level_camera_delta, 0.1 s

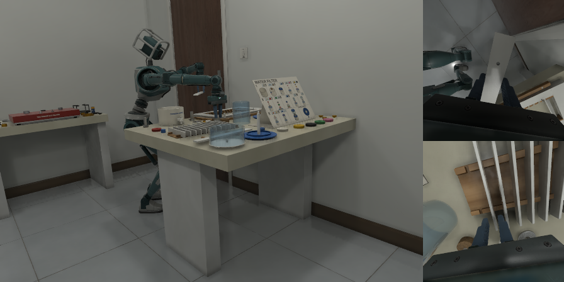R 26 250 1763, 0 100 0, -84 0 -54, 21. L -96 143 2546, 1 100 0, 99 -1 -12, 35. Base. Camera 1055, -1 22 97, 100 6 0

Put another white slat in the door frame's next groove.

R500516500500500500499 L500500500500500500465 B500500500
